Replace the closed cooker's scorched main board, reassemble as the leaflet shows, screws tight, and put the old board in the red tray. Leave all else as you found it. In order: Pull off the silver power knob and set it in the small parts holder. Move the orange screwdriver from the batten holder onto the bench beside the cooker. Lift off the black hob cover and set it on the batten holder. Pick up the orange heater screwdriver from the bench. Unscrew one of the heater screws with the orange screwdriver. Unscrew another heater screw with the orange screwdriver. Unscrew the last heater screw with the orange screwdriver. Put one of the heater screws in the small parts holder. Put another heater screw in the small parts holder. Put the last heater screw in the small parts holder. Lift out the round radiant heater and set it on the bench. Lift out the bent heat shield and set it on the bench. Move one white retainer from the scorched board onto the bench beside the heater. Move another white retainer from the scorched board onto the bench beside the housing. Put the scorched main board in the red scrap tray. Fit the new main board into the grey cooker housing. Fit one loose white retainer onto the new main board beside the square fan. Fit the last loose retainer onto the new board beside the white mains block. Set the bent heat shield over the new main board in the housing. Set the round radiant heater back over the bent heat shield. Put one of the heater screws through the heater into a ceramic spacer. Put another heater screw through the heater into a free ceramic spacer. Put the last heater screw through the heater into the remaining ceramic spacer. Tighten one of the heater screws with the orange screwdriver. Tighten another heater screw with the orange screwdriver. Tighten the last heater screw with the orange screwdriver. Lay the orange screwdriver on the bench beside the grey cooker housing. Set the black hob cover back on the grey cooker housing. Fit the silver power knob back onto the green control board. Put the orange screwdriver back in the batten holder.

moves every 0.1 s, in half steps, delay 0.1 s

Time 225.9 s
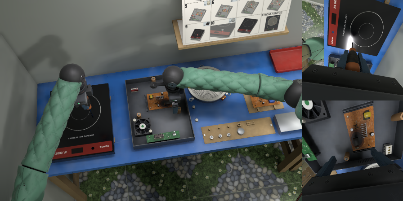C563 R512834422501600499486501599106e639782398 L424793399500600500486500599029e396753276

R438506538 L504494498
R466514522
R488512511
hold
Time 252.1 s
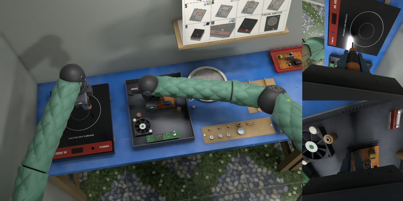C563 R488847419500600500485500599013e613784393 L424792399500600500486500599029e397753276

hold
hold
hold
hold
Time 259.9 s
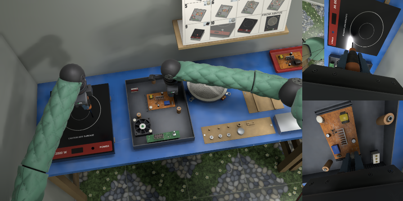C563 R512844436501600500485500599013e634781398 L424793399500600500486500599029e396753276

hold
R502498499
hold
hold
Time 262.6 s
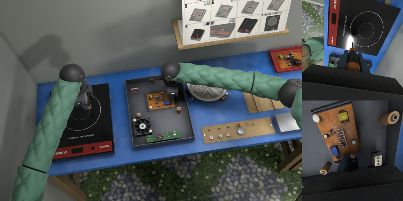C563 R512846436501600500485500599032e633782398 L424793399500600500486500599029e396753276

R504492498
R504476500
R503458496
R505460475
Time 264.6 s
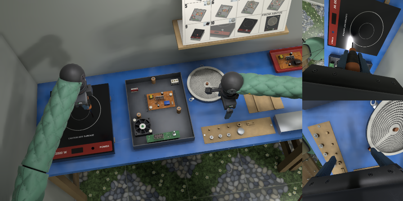C563 R575833412500600501485499599106e696777388 L424793399500600500486500599029e396753276

R607498477
R609498476
R610498478
R608498479
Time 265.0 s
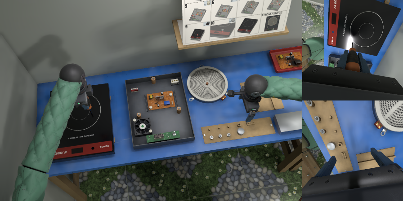C563 R598833408500600500486500599106e717771377 L424793399500600500486500599029e396753276

R608498479
R610498478
R610500478
R610498478
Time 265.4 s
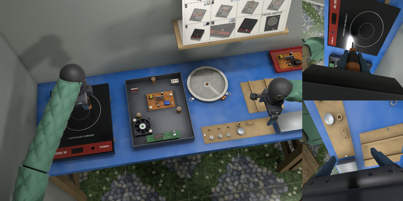C563 R620833404500600500486500599106e737763364 L424793399500600500486500599029e397753276

R612498477
R610498478
R602500480
R577508484
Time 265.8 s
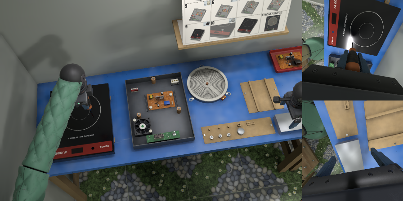C563 R643834399500600500486500599106e753752348 L424792399500600500486500599029e397753276

R546514490
R520512495
R506504499
hold
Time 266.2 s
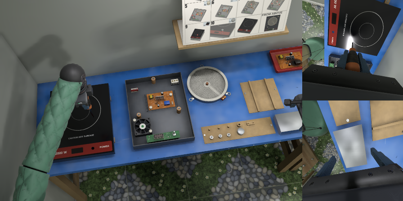C563 R652836398500600500486500599106e759746340 L424793399500600500486500599029e397753277

hold
hold
hold
R499498498
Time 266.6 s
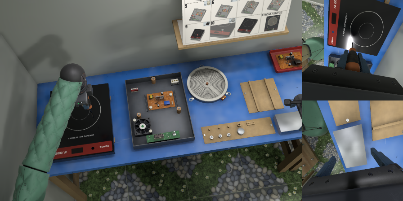C563 R652836398500600500486500599106e759746340 L424793399500600500486500599029e397753277

R497498499
hold
R499498498
hold
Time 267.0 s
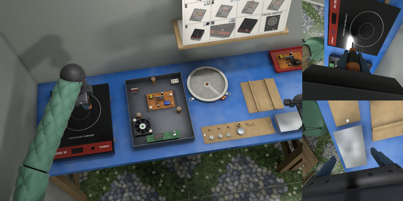C563 R651836398500600500486500599106e759746340 L424793399500600500486500599029e397753277

hold
R500514496
R500532496
R500540496
R501536497
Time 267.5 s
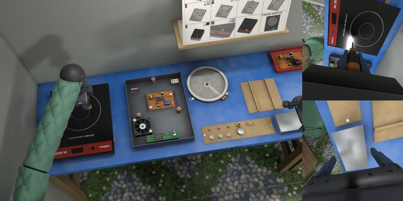C563 R651841397500600500486500599106e758748341 L424793399500600500486500599029e397753276

R502530499
R501522497
R501512497
R499502498
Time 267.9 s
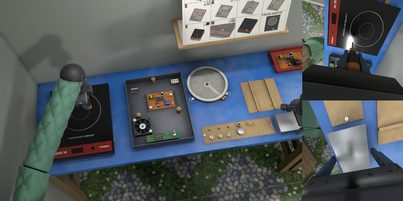C563 R651847397500600500486500599106e757750341 L424793399500600500486500599029e397753276

hold
R499496498502500499460
R501498497502500499460
R501498497500500500460
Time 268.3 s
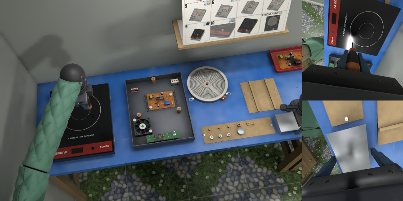C563 R651847397501600500486500599103e757751342 L424793399500600500486500599029e397753276

R501498497500500500460
R502498499500500500490
R501498497500500500490
R501498497500500500490
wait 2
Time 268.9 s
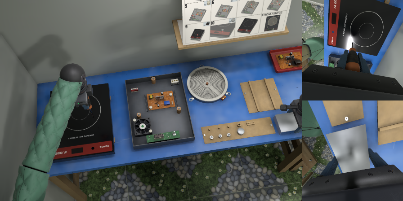C563 R651847397501600500486500599087e757751341 L424793399500600500486500599029e397753276

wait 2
R497466499
R496436500e500478509
R484424504e496482515
R467434506
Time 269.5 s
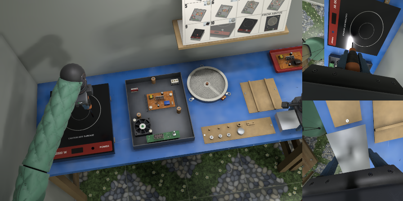C563 R651839398501600501486500599087e758748341 L424792399500600500486500599029e397753276

R445452510
R423466516
R407484520
R398492520
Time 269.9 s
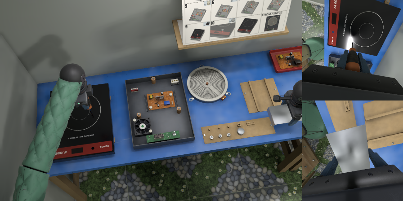C563 R637830400501600500486500599087e753751349 L424793399500600500486500599029e397753277

R394496520
R394498520
R392498521e406546579
R392496521e403544574
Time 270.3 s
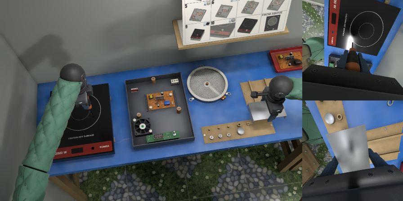C563 R618830405501600500486500599087e737763364 L424793399500600500486500599029e397753276

R395496522e400542568
R392498521e397542563
R395496522e396534560
R396496521e396528555
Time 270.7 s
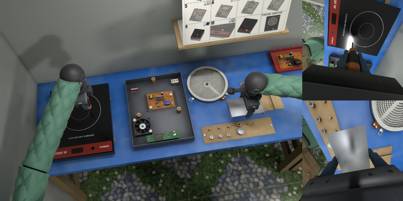C563 R592830410501600500486500599087e717771378 L424793399500600500486500599029e397753276

R396496521
R395496522
R393496523
R393496523501500502500
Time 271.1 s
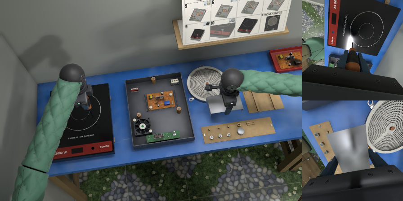C563 R570830415501600500486500599087e696776389 L424793399500600500486500599029e396753276

R395498522
R395498522
R396496521
R396494521
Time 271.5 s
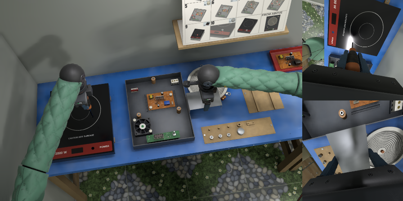C563 R546830420501600500486500599087e673779396 L424793399500600500486500599029e396753276

R398496520
R396496521
R395496522
R393496523
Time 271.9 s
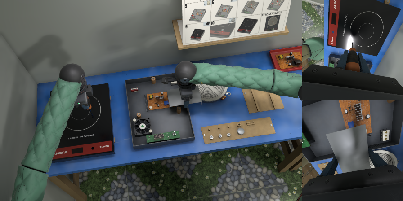C563 R524830425501600500486500599087e651778399 L424793399500600500486500599029e396753276

R396496521
R403498520
R435510513
R465520506
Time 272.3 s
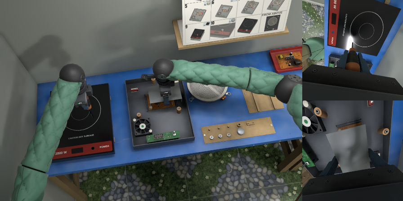C563 R502831429501600500486500599087e628776400 L424793399500600500486500599029e396753276

R493516504
hold
hold
hold
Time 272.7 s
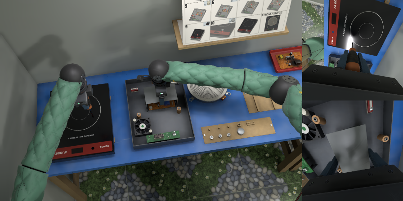C563 R500834430500600500486500599087e623777399 L424793399500600500486500599029e396753276

R501496497
hold
R502504499
R504516498e481516489
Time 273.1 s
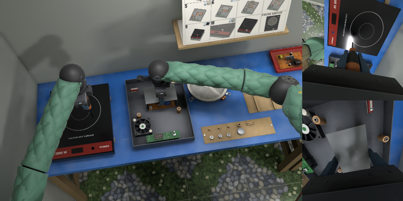C563 R500834430500600500486500599087e623777399 L424793399500600500486500599029e396753276

R504528496
R503532496
R501528497
R501522497
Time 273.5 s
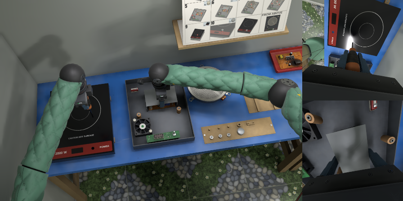C563 R500841430501600500486500599087e623780398 L424793399500600500486500599029e396753276

R502516499
R504512498
R504508498
hold
